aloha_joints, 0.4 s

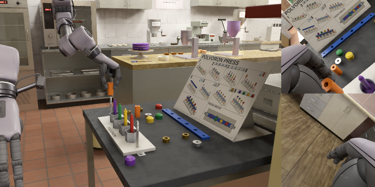R joints 39 -20 31 147 38 -152, 620 59 124, 0 0 -100, 100 0 0, 96, tips 15 -12 123, 26 105 124, 5 106 125, -16 106 122, -40 102 103. L joints -53 5 120 -36 -71 103, 99 394 150, 0 0 -100, -8 -100 0, 15, tips 14 -30 124, 22 -61 126, 5 -59 125, -12 -43 55, -28 -40 51. Torso joints 725. Base. Camera 1143 117 397, -90 35 -25, 37 93 0
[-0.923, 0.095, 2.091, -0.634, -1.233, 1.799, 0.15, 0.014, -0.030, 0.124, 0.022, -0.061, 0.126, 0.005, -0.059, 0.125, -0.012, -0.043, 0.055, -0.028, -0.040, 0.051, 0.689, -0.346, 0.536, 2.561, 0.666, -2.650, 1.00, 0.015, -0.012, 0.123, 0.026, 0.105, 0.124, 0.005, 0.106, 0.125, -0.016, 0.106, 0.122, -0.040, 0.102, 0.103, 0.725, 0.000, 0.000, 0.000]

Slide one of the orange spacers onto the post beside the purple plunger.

[-0.947, 0.095, 2.054, -0.675, -1.151, 1.880, 0.00, 0.017, -0.050, 0.118, 0.021, -0.048, 0.122, 0.005, -0.051, 0.121, -0.012, -0.042, 0.056, -0.027, -0.040, 0.051, 0.691, -0.346, 0.533, 2.561, 0.665, -2.648, 1.00, 0.015, -0.012, 0.123, 0.026, 0.105, 0.124, 0.005, 0.106, 0.125, -0.016, 0.106, 0.122, -0.040, 0.102, 0.103, 0.725, 0.000, 0.000, 0.000]
